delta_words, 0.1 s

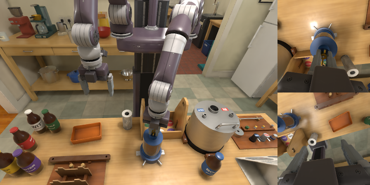R -158 347 415, 0 100 0, -100 0 6, 94. L 76 489 323, 1 100 0, -96 1 27, 18. Base. Camera 695, 1 64 77, 100 -2 0

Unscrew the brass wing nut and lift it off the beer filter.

R right 0 L left 1 away 1 tipaway 0 open 28 B500500500
